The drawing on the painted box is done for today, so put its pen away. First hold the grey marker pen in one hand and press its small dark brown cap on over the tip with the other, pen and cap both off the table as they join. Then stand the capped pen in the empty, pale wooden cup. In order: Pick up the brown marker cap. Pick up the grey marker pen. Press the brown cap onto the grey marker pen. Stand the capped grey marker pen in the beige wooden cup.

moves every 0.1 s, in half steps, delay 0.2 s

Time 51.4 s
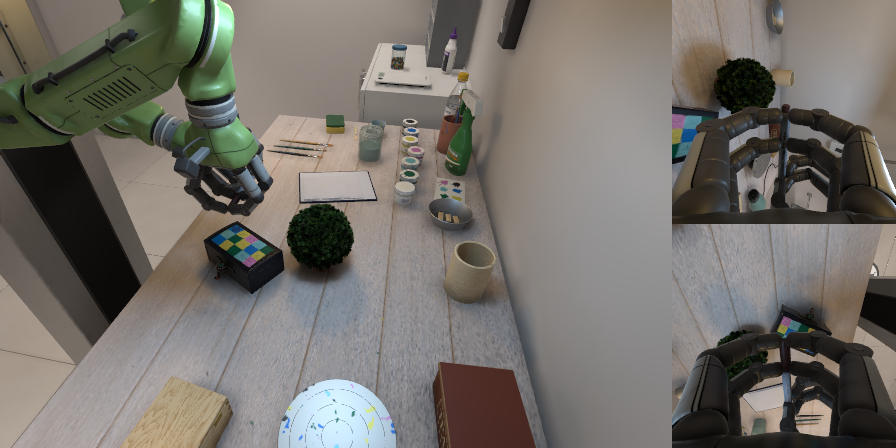C539 R464588361501600506403500523003t518491629i518510629m482512631r482492630e391549353 L470586385592536483535407494004t518511630i518491630m482490630r482510630e398550470

R501498503500498500500t500510493i500483489m500482487r500517488 Lt500490493i500517488m500518488r500482488
R504498506t500511493i500482488m500481487r500518487 Lt500489492m500518487r500482487
R506498515 Li500518487r500481487
R503498522m500481486
R503496522503498499500 Lm500518487
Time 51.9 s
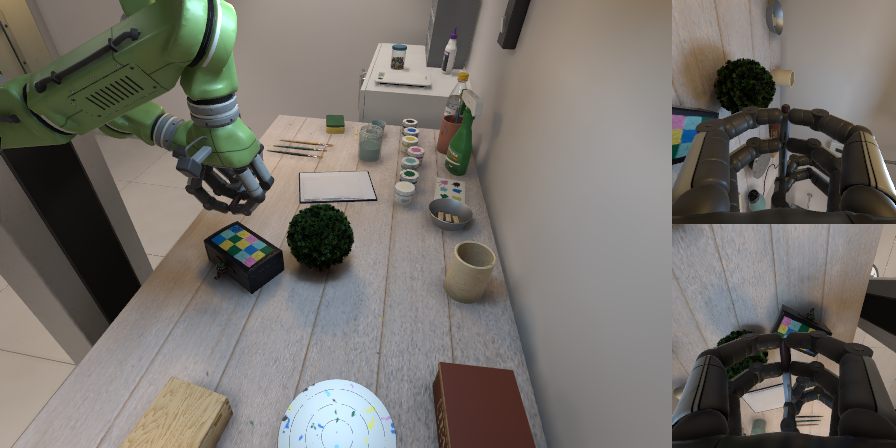C539 R465588361501600505402500522003t518491629i518510629m482513631r482492629e391549353 L470586385592536484535407494004t518511629i518491630m482490630r482510630e398550470

R502496520
R500496513
R499494504
R497494495
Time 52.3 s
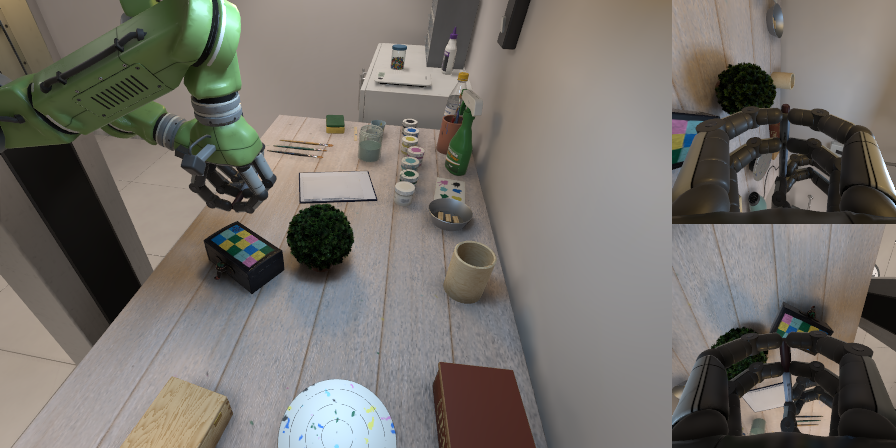C539 R465588363501600505402500521003t518491629i518510629m482513631r482492629e392549354 L470586387592536484535407493004t518511629i518491629m482490630r482511630e398550471

R495496490
R496498492
hold
hold
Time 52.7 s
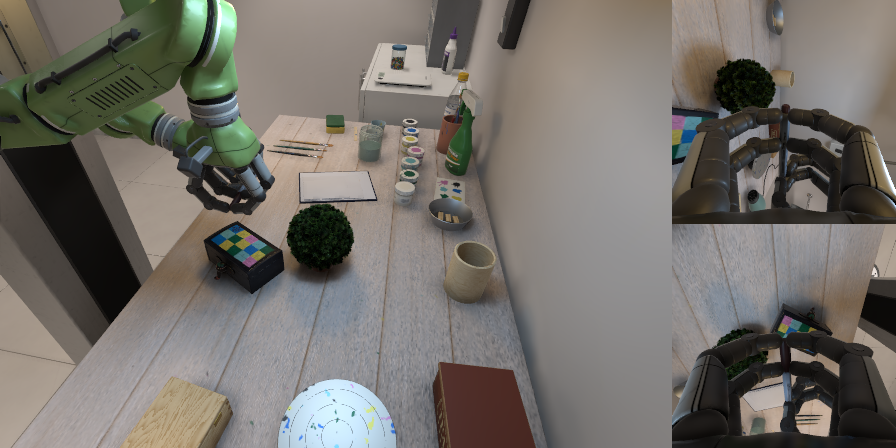C539 R465588361501600506402500521003t518491629i518510629m482513631r482492629e391549353 L470586385592536483536407494004t518511629i518491629m482490630r482510630e398550470

hold
R500498506
R500498513
R501498517
R502498520
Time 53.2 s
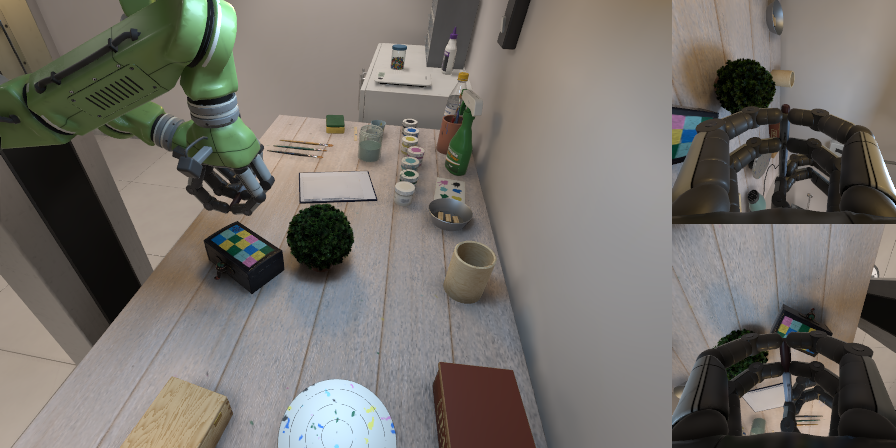C539 R465588361501600505402500521003t518491629i518510629m482513631r482492629e391549353 L470586385592536484535407494004t518511629i518491629m482490630r482511630e398550470

R502496520
R501496517
hold
hold
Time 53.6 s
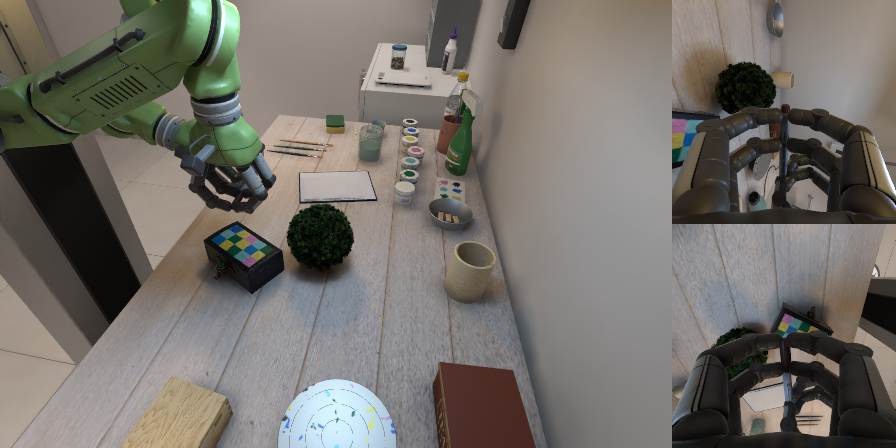C539 R465588363501600505402500521003t518491629i518510629m482513631r482492629e392549353 L470586386592536484535407493004t518511629i518491629m482490630r482511630e398550471

hold
R500496506t500510493i500483489m500482487r500517488 Lt500490494i500517489m500517489r500482488
R498496499t500509494i500484490m500483488r500516489
R497496495m500483489r500515490 Lt500491494i500515490m500515489r500484489
R497496491i500485491m500484489
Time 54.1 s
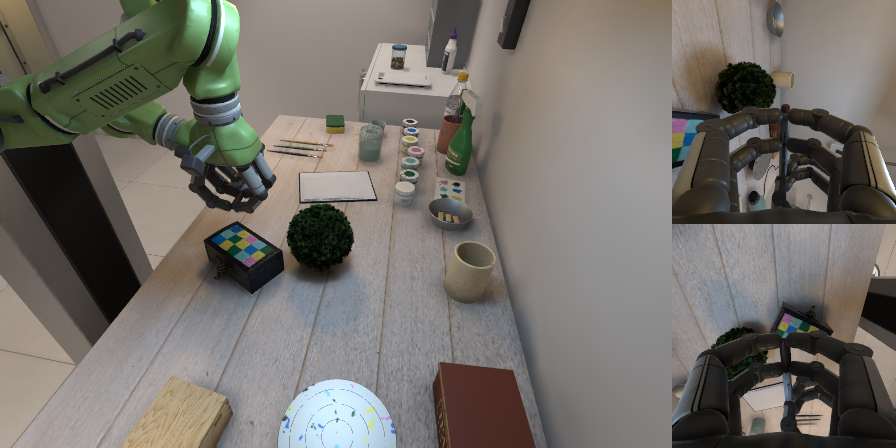C539 R465588363501600506402500521003t518491629i518510629m482513631r482492629e391549353 L470586386592536484536407494004t519511629i518491630m482490630r482511630e398550471

R497498491t500508495r500514490 Lt500492495m500515490r500484490
R497498491 Li500514491r500485490
Rt500507496i500487493m500486491r500513492
Rt500508495i500486492m500485490r500514491 Lm500514490
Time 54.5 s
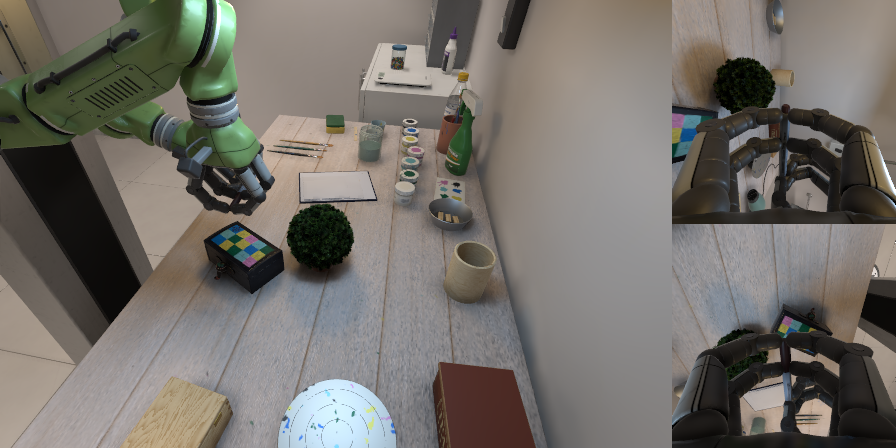C539 R465588361501600506402500521003t518491629i518510629m482513631r482492629e391549353 L470586384592536483536407494004t519511629i518491629m482490630r482511630e398550470

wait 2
Lt500496498i500507496m500508496r500492496
Lt500500501i500501500m500501500r500499500
Lt500501500i500499500m500499500r500501500
Lt500502500i500498500m500498500r500502500
Lt500503500i500497500m500497500r500502500
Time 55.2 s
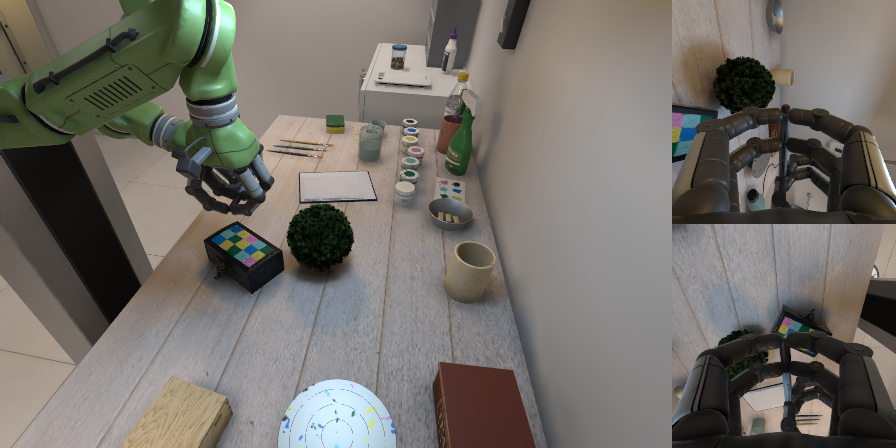C539 R465588361501600506402500521003t518491629i518510629m482513631r482492629e391549353 L470586384592536483536407494004t519511629i518491630m482490630r482511630e398550469

Lt500503500i500497500m500497500r500503500
Lt500508500i500492500m500492500r500508500
Lr500509500
Lr500506500
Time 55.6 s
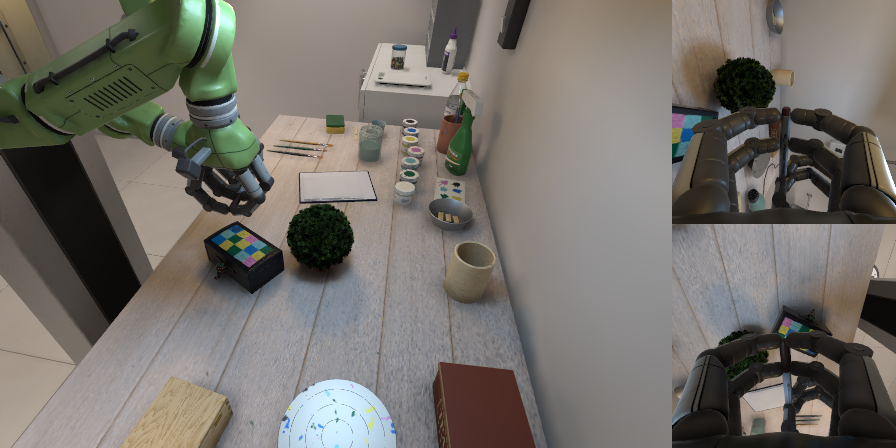C539 R465588360501600506402500521003t518491629i518510629m482513631r482492630e391549353 L470586385592536483536407494010t519514630i518488630m482488630r482513630e398550470

Lt500501500i500497500r500502500
Lt500499501i500498501
Lt500499501m500499500
hold
hold
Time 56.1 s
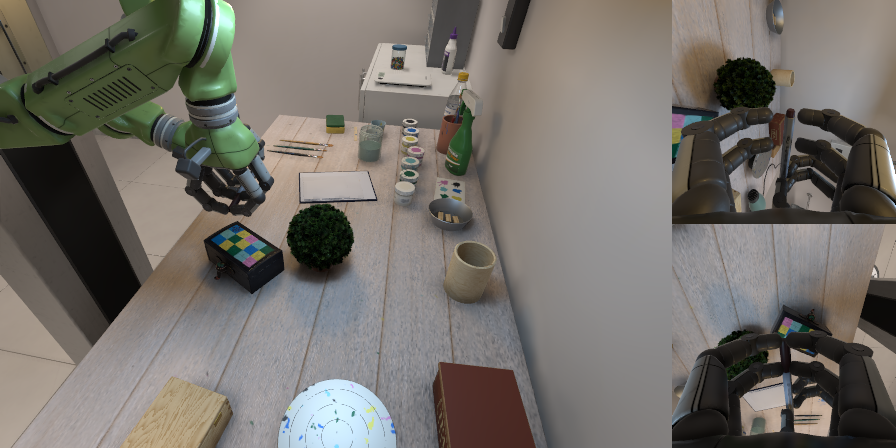C539 R465588360501600506402500521003t518491629i518510629m482513631r482492629e391549353 L470586385592536483536407494024t519520630i518481630m482481630r482520630e398550470

hold
hold
Re496490499 Le500502500
Re492476499 Le500504500
Re490468499 Le500504500
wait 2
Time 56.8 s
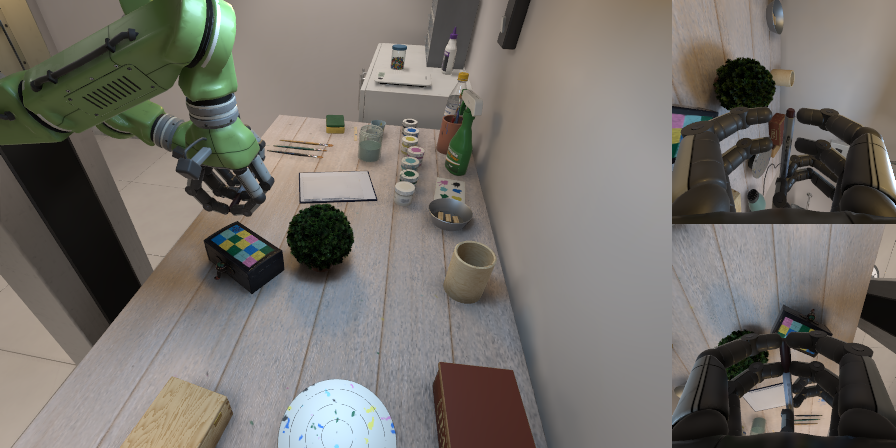C539 R465588360501600506402500521003t518491629i518510629m482513631r482492629e390546353 L470586385592536483535407494024t519520631i518480631m482480630r482520630e398551470

hold
hold
hold
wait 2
R512492483498498499500 L492494516
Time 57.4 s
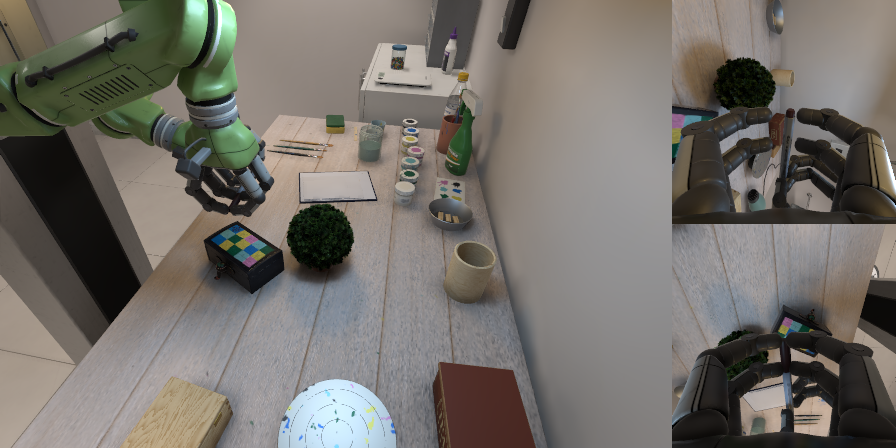C539 R465588360501600506402500521003t518491629i518510629m482513631r482492629e390544353 L470586385592536483536407494024t519520631i518480631m482480630r482520630e398551470

R530484466494492494500 L487490533
R560478467484480484500 L487484551
R582478481474466477500 L490482560
R597476495470460471500 L495480570
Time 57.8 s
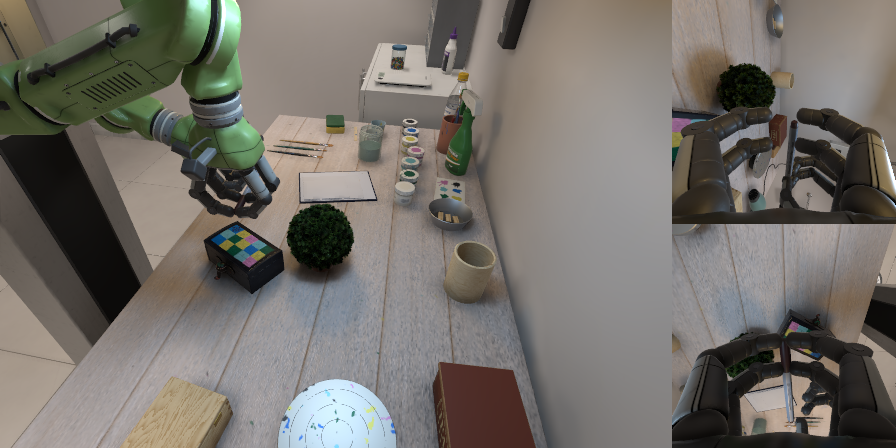C539 R469586356504600503402503517003t518491629i518510629m482513631r482492629e392543353 L469585389592536483536407494024t519520631i518480631m482480630r482520630e398550473

R601478502468458470500 L500478574
R601480507468458468500 L505478573
R601482509468460468500 L505480567
R600482510470460469500 L504482558
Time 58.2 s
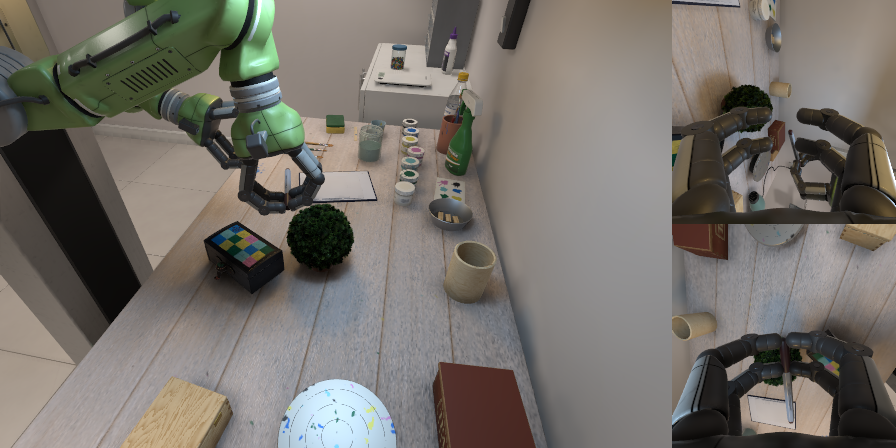C539 R487582354521597489402520491003t518491629i518510629m482513631r482492629e401543354 L468581401592537483536407494024t519520631i518480631m482480630r482520630e394545486

R599484512470458469500 L505484548
R601486513470458469500 L506488538
R601488513470458469500 L505490529
R601486513471458467500 L501494517
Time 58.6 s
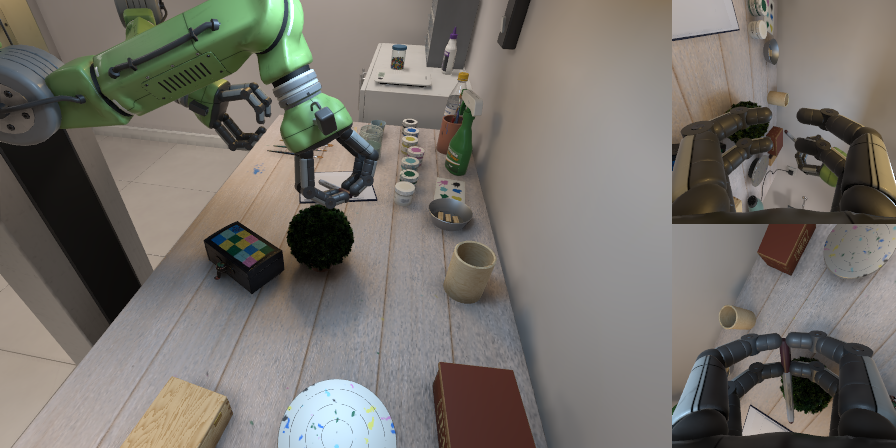C539 R511578356547585477417533455003t518491629i518510629m482513631r482492629e408544357 L470577415592536483536407494024t519520631i518480631m482480630r482520630e385538494

R601488515471458467500
R600490517471458467500
R600490517470458469500e534404501 Le498500499
R600492517468456468500
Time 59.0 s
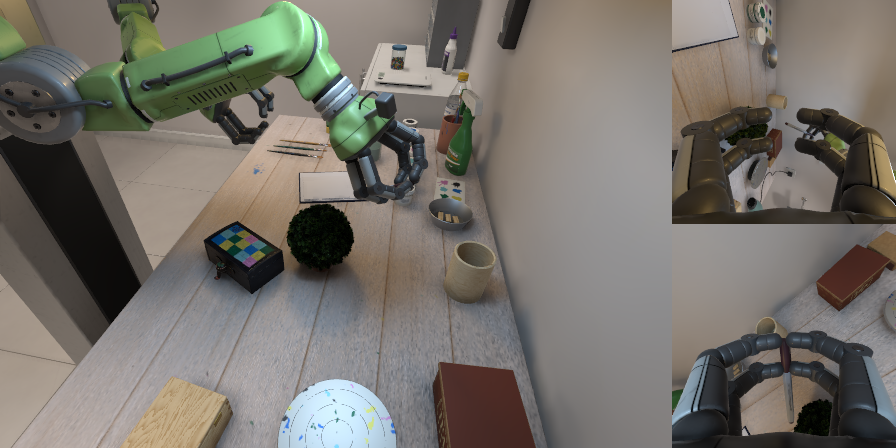C539 R530576358567571477438536430003t518491629i518510629m482513631r482492629e414544358 L470576418592536483536407494024t519520631i518480631m482480630r482520630e380536496

R606490519465450465500
R609490520464446463500
R604496518468450464500
R590502514471456467500
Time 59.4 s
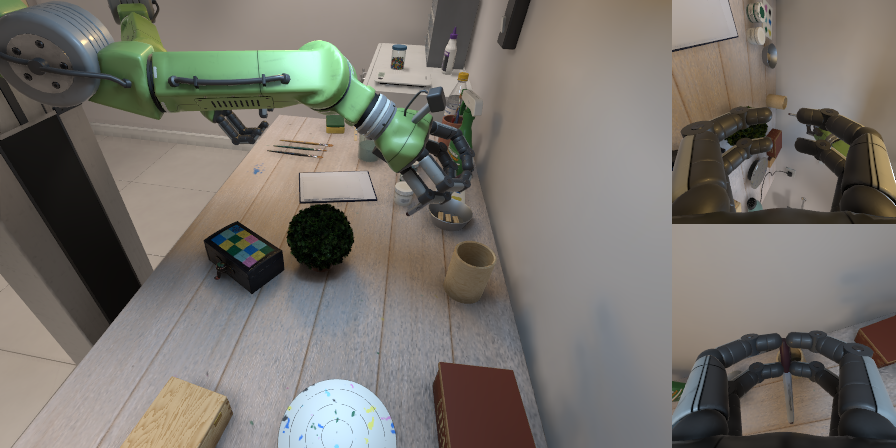C539 R555574362587549488473525407003t518491629i518510629m482513631r482492629e423532359 L470576418592536483535407494024t519520631i518480631m482480630r482520630e380536496

R575504508474462472500
R552508507480472478500e580458489 Le498502499
R533508507488480485500e556484491 Le496502499
R512512508494488494500e529500495
